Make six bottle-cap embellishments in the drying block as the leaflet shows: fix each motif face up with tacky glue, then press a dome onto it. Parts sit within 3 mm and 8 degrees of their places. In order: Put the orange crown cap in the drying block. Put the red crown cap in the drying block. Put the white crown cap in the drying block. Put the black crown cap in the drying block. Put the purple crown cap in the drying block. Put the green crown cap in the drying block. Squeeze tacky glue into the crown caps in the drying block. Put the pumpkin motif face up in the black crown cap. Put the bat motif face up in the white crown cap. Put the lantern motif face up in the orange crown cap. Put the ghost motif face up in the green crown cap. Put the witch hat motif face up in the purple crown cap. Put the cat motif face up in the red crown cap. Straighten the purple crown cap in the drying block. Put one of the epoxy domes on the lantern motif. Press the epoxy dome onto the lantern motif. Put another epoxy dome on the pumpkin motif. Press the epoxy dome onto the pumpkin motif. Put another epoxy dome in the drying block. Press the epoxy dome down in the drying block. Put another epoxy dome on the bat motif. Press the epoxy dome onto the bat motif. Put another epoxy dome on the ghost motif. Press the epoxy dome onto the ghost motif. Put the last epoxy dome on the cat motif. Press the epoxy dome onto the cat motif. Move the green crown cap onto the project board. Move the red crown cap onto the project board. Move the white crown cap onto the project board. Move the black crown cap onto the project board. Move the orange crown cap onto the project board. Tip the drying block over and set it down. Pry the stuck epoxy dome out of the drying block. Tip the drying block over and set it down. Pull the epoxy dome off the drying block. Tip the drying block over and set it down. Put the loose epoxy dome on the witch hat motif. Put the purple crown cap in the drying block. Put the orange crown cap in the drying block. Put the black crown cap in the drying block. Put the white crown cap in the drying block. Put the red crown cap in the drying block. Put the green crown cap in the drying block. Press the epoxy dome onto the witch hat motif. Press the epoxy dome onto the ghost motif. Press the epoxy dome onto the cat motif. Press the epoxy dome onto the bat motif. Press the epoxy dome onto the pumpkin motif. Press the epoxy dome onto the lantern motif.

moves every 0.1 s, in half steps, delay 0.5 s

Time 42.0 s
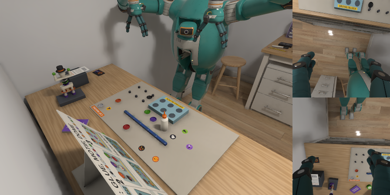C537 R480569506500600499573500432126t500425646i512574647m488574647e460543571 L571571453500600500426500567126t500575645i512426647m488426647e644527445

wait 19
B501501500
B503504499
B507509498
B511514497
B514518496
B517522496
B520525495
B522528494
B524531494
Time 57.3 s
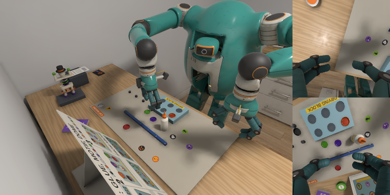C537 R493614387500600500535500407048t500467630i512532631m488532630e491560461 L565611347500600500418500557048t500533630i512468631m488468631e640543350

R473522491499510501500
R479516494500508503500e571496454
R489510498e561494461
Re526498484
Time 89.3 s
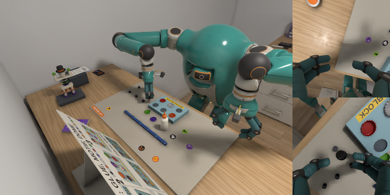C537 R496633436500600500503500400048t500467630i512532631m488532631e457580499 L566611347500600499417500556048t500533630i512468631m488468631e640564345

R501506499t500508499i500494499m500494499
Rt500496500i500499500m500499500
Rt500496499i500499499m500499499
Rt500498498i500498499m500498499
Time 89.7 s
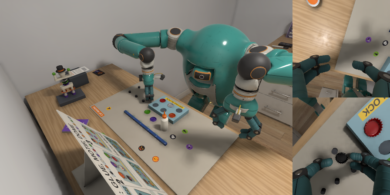C537 R496638436500600500503500400029t500476630i512523631m488522631e457583500 L565611347500600499417500556048t500533630i512468631m488468631e640564345

hold
R499502501t500503499i500496499m500496499
Ri500496499m500496499
hold
Rt500503500
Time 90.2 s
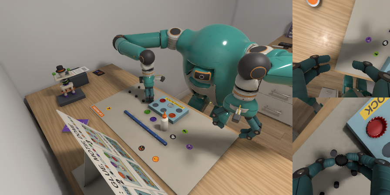C537 R496639436500600500503500400025t500476629i512519631m488519630e457584499 L566611347500600499417500556048t500533630i512468631m488468631e640564345

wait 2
R499482501
R501462499500498500500
R512452487500486500500t500503499i500496500m500496500
R529456472500470500500m500497500
R552474447500446500500i500497499
R573490425500424500500
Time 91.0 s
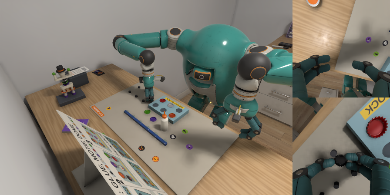C537 R496638436500600500503500400022t500478629i512516630m488517630e457583500 L566611347500600499417500556048t500533630i512468631m488468631e640564345

R585498415500412500500
R589500414499408499500e551504381
R588500415499410499500e559498393
R582500421497414500500e562498405
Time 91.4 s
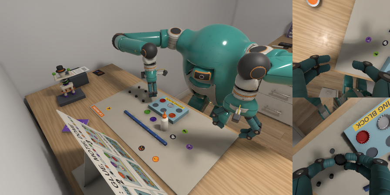C537 R503629430500600500526500404021t500477630i512516631m488516631e459580489 L565611347500600499417500556048t500533630i512468631m488468631e640564345

R562500440497436500500
R540502463499460499500
R516498482499480499500
R504500496
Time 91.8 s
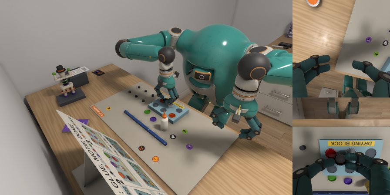C537 R522629411500600501581500442021t500477630i512516631m488516631e470581463 L566611347500600499417500556048t500533630i512468631m488468631e639564345

hold
hold
R503516500
R504530501
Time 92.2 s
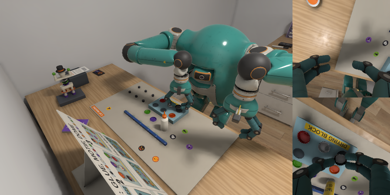C537 R531629402500600500596500472021t500477630i512516631m488516631e477581453 L566611347500600499417500556048t500533630i512468631m488468631e639564345

R503526500499500501500
R501514499
hold
hold
Rt500503499i500498499m500498499
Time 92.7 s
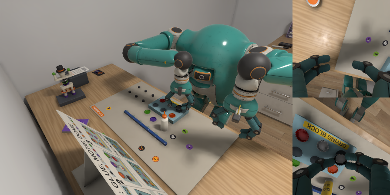C537 R532630402500600500596500473021t500477630i512516631m488516631e478582453 L566611347500600499417500556048t500533630i512468631m488468631e640564345

Rt500501500i500499500m500499500
R500500500t500499500i500501500m500501500
Rt500498500i500502500m500502500
Rt500496500i500504500m500504500
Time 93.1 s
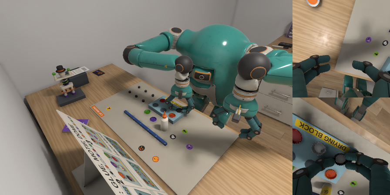C537 R532634401500600499596500473021t500477630i512516631m488516631e478584452 L566611347500600499417500556048t500533630i512468631m488468631e640564345

Rt500495500i500505500m500505500
Rt500490501i500514500m500514500
Rt500492501i500513500m500513500
hold
hold
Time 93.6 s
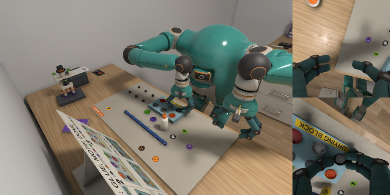C537 R532634401500600499596500473024t500476630i512517631m488517631e478584452 L566611347500600499417500556048t500533630i512468631m488468631e640564345

hold
hold
hold
R500498500t500500499
